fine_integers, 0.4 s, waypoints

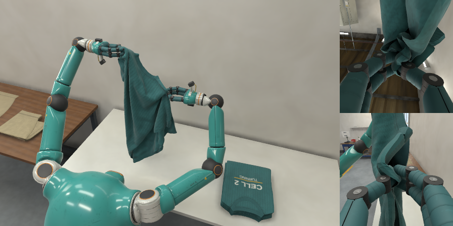R 490 -154 625, 6 100 -4, 100 -6 3, 0, tips 0 -6 145, 12 4 147, -12 4 147. L 459 56 821, -8 -100 5, 100 -8 0, 0, tips 0 5 147, 12 -6 147, -12 -5 148. Base. Camera -549 -499 1319, 76 24 -60, 32 -95 2
48959,-15442,62529,-12714,-12302,-12509,0,0,-554,14540,1151,378,14665,-1152,423,14688,45858,5585,82072,12277,11289,-12951,0,0,525,14689,1152,-632,14742,-1152,-540,14793,0,0,0

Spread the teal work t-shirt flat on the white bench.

48778,-14909,62379,-12596,-12353,-12412,0,0,2231,12748,1152,-1815,13363,-1152,-1890,13361,45848,5316,83524,12200,11177,-13044,0,0,-1371,13715,1151,738,14076,-1151,1022,14090,-1,-16,0
